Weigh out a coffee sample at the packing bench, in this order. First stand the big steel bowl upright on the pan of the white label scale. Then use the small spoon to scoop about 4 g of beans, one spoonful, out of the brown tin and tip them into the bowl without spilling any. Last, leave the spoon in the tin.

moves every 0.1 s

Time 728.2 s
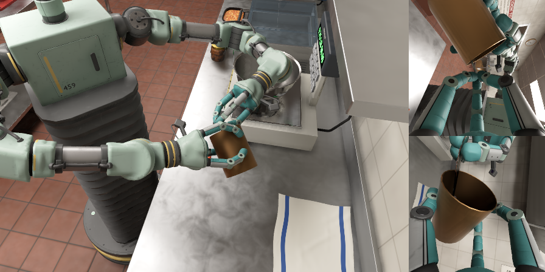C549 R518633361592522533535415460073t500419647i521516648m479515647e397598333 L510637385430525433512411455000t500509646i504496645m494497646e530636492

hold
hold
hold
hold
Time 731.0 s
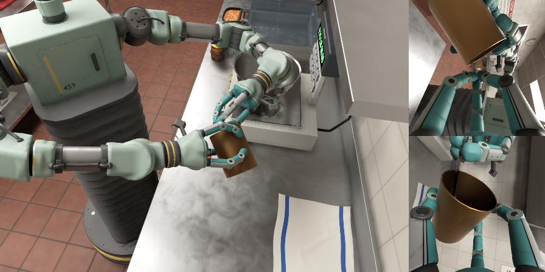C549 R518633361592522533535415460073t500419647i521516648m479515647e397598333 L510637385430525433512411455000t500509646i504496645m494497646e530636492

hold
hold
hold
hold
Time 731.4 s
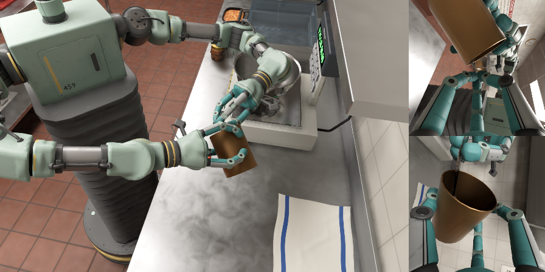C549 R518633361592522533535415460073t500419647i521516648m479515647e397598333 L510637385430525433512411455000t500509646i504496645m494497646e530636492

hold
hold
hold
hold
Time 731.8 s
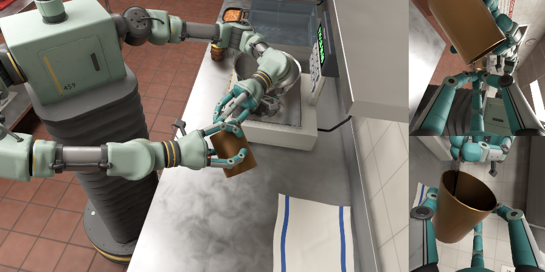C549 R518633361592522533535415460073t500419647i521516648m479515647e397598333 L510637385430525433512411455000t500509646i504496645m494497646e530636492

hold
hold
hold
hold
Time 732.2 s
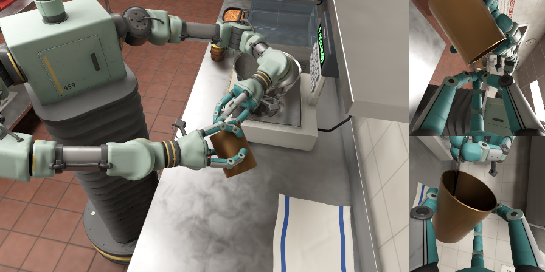C549 R518633361592522533535415460073t500419647i521516648m479515647e397598333 L510637385430525433512411455000t500509646i504496645m494497646e530636492

hold
hold
hold
hold
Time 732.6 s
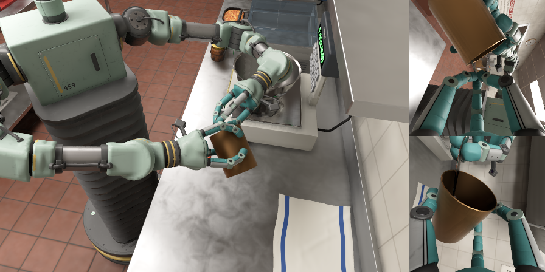C549 R518633361592522533535415460073t500419647i521516648m479515647e397598333 L510637385430525433512411455000t500509646i504496645m494497646e530636492

Lt500484491i482512486m519511486
Lt500493497i492505495m508505495
Lt500501500i501500500m499500500
Lt500502500i502499500m498499500
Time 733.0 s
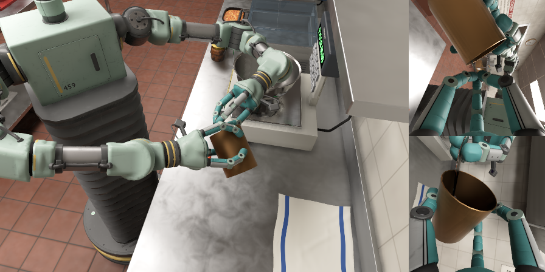C549 R518633361592522533535415460073t500419647i521516648m479515647e397598333 L510637385430525433512411455001t500510647i505496646m493496646e530636492

Lt500503500i502499500m498499500
Lt500503499i503498499m497498499
Lt500510499i510495500m491495500
Lt500517499i517491501m484491500
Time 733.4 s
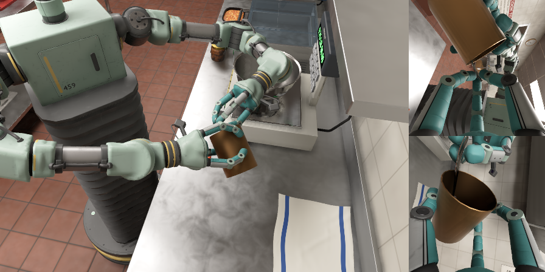C549 R518633361592522533535415460073t500419647i521516648m479515647e397598333 L510637385430525433512411455007t500514647i508494645m491495646e530636492

Lt500523500i523488501m478487500
Lt500526500i526486501m475486500
Lt500527500i526485500m475485500
Lt500527500i526485500m475485500
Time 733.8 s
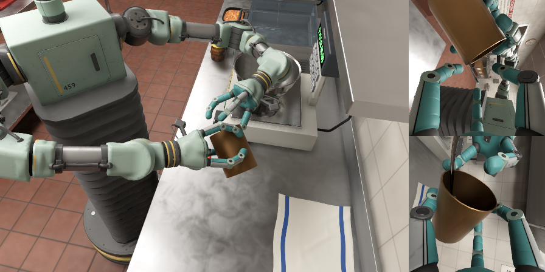C549 R518633361592522533535415460073t500419647i521516648m479515647e397598333 L510637385430525433512411455069t500545647i536479647m464479647e530636492

Lt500527500i526485500m475485500
Lt500527500i525486500m475485500
Lt500520500i520489500m480489500
Li512493499
